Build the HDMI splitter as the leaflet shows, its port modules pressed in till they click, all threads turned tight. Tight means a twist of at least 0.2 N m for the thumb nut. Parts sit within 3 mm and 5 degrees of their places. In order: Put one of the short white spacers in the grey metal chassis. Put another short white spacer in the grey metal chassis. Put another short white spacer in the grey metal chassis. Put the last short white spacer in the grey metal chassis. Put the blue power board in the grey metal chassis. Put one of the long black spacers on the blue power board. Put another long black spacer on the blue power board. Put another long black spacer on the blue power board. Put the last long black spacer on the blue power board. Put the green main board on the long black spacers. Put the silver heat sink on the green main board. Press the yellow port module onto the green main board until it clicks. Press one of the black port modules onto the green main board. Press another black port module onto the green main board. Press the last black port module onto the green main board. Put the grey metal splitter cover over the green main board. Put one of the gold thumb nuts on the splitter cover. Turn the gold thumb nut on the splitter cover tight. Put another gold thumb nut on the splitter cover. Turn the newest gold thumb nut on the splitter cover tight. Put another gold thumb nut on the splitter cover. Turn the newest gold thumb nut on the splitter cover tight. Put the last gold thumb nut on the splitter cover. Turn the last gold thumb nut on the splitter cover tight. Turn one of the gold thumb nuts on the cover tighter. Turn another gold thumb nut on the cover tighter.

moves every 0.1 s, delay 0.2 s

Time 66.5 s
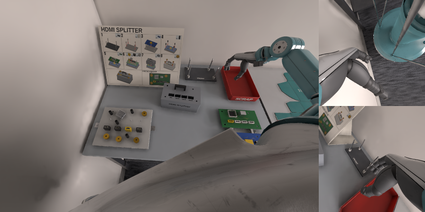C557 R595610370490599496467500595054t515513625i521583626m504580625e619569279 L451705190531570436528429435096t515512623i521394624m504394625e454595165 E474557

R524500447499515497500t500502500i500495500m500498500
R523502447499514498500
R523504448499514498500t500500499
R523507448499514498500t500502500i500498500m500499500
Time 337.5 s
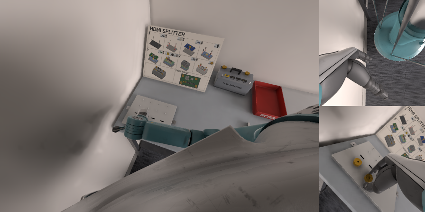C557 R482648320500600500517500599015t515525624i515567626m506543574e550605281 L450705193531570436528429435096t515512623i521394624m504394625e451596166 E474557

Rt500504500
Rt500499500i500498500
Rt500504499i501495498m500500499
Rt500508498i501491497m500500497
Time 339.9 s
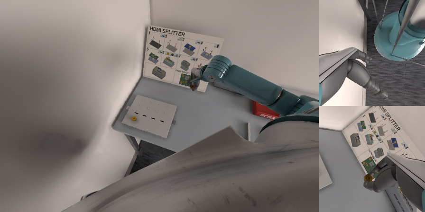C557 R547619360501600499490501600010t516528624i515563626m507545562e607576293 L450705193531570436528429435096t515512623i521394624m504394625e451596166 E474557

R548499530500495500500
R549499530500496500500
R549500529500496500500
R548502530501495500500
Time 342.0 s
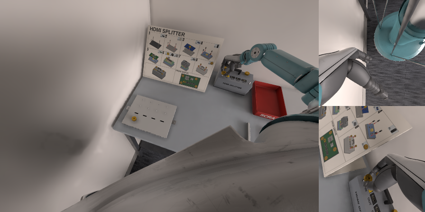C557 R595625391499600501473499596010t516528624i515563626m507545562e614562298 L450706193531570436528429435096t515512623i521394624m504394625e451596167 E474557

R500503501
R500504500
R500505500
R500505500
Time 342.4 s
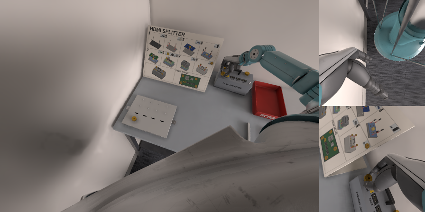C557 R595627391499600501473498596010t516528624i516562626m507545562e613563298 L450706193531570436528429435096t515512623i521394624m504394625e451596167 E474557

R500504500
hold
hold
hold
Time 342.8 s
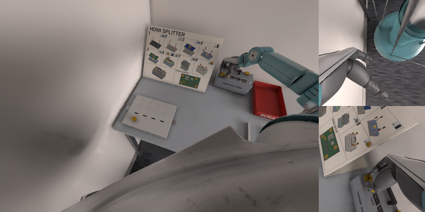C557 R595628391499600502473498596010t515528624i516563626m507545562e613564298 L450706193531570436528429435096t515512623i521394624m504394625e451596167 E474557

Re495513496
Re490523494
Re486527494
Re483526496
Re481525497
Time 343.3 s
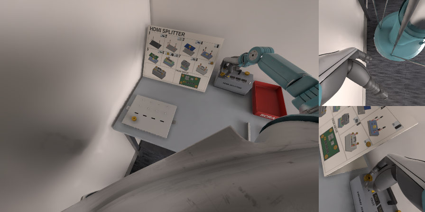C557 R595628391499600502473498596010t515528624i516563626m507545562e611569297 L450706193531570436528429435096t515512623i521394624m504394625e451596167 E474557

Re479524499
Re477523500
Re480518501
hold
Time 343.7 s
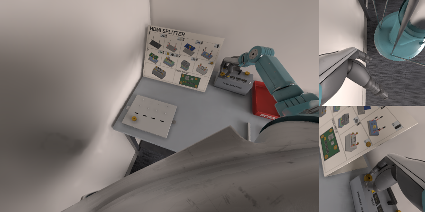C557 R595628391499600502473498596010t515528624i516563626m507545562e603579296 L450705193531570436528429435096t515512623i521394624m504394625e451596166 E474557

hold
hold
R500502500500500500500t501505499i501495499
Rt500499500i500501500
hold
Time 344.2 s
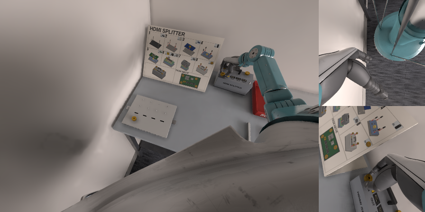C557 R595628391499600502473498596010t515528624i516563626m507545562e599583297 L450705193531570436528429435096t515512623i521394624m504394625e451596166 E474557

Rt500498500i500502500
Rt500498500i500502500
Rt500497500i500503500
Rt500497500i500504500m500499505
Rt500498500m500498507
Ri499502500m500498508
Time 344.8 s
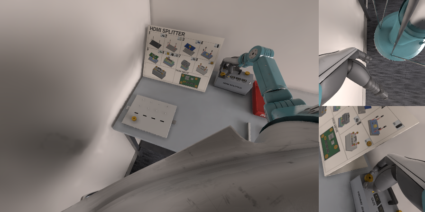C557 R595629391499600501473498596015t515526624i516566626m507545562e598583297 L450705193531570436528429435096t515512623i521394624m504394625e451596166 E474557

Rm500500506
R504499501m500500502
R509499502m500500502
R509499505m500500502
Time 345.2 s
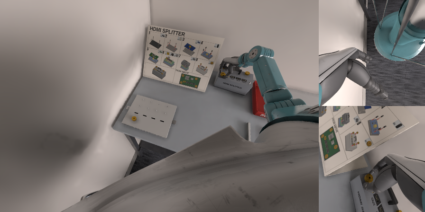C557 R595629391499600501473498596017t515524624i515569626m507543571e598583297 L450705193531570436528429435096t515512623i521394624m504394625e451596166 E474557

R505500508t500501500
R497500506m500501502
R491500500
R487501496
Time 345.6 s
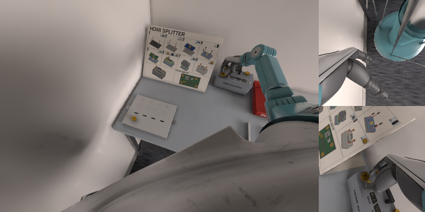C557 R598628393498600501473498596017t515524624i515569626m507543573e598581299 L450705193531570436528429435096t515512623i521394624m504394625e451596166 E474557

R485501497t502500500
R484500501
R485500505t505503500
R492500497
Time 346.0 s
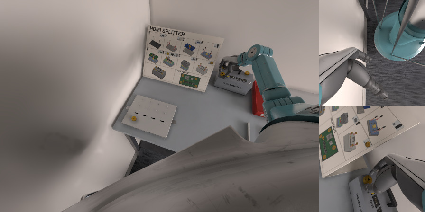C557 R594628392499600501473498596019t512522625i515569626m507544574e597583298 L450705193531570436528429435096t515512623i521394624m504394625e451596166 E474557

R502500481t503507499
R509500478t501505499
R512500490t499501500
R513500501
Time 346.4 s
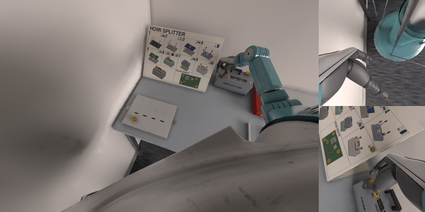C557 R591628389499600502473498596017t517524625i515569626m507544574e598584295 L450705192531570436528429435096t515512623i521394624m504394625e451596166 E474557

R516501503t498499500i500497499
R517501499t499499500
R516500495i500493498
R509501503i500491498
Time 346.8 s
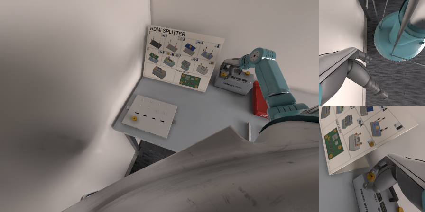C557 R596628388498600502473498596019t516525624i515574626m507544574e601584293 L451705192531570436528429435096t515512623i521394624m504394625e451596166 E474557

R498501519i501490498
R490500522i501493499
R488499510i500500501
R487500499i500503501
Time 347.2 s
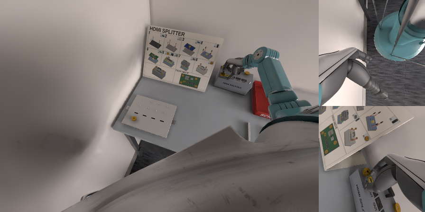C557 R599629391498600502473498596016t515524624i515568624m507544574e600582297 L450705193531570436528429435096t515512623i521394624m504394625e451596166 E474557

R485500497
R484500501t503502500
R486500505
R492500496t504506499
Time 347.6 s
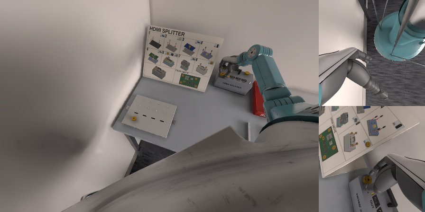C557 R594628393499600501473498596019t512521625i515568625m507544574e597582298 L450705193531570436528429435096t515512623i521394624m504394625e451596166 E474557

R502500480t503508499
R509501478t501505499
R512500491t499500500
R513500502
